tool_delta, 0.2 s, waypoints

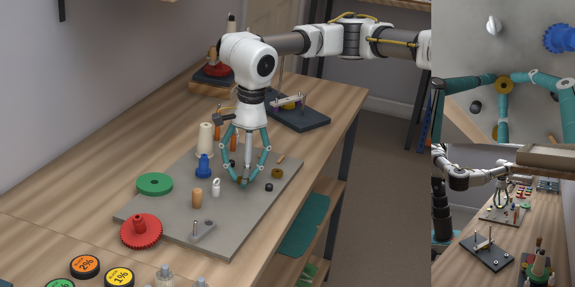R 104 716 1163, 0 100 0, 0 0 100, 23, tips 0 -18 199, 16 9 199, -15 9 199. Base. Camera 746, 3 47 88, 100 -6 0

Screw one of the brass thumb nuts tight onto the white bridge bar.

R498508494500500500484t500511496i485492494m515491495 B500500500
